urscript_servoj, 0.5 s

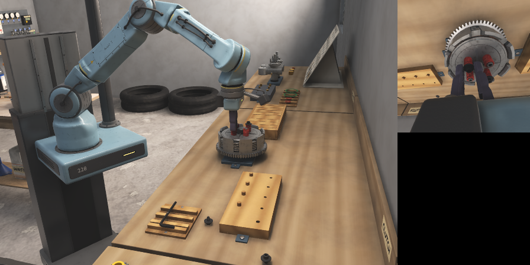R joints -44 45 -33 79 4 75 131, 596 259 104, 0 0 -100, -58 81 0, 17. Torso joints 482. Base. Camera 1305 -438 460, -73 59 -35, 64 77 -5
servoj([-0.7726, 0.7810, -0.5703, 1.3782, 0.0746, 1.3030, 2.2947])
rq_move(193)
set_torso([0.482])
set_base([0.000, 0.000, 0.0000])

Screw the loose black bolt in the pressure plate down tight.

servoj([-0.8036, 0.7887, -0.6247, 1.3894, 0.1134, 1.3116, 2.4519])
rq_move(254)
set_base([0.000, 0.000, -0.0001])
